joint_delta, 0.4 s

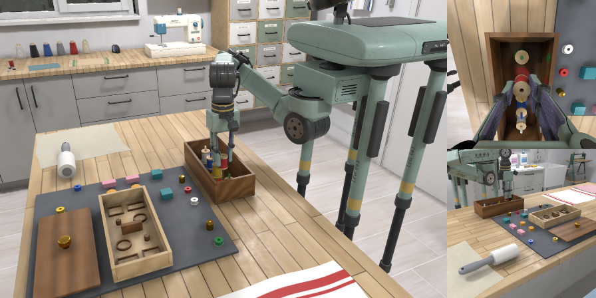R joints 75 109 -61 134 -57 96 -24, 516 -2 98, 0 0 -100, 100 0 0, 28. Torso joints 618. Base. Camera 871 841 585, -35 -82 -45, -92 39 0

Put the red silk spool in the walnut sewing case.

R500490477516478485505494 B500500500
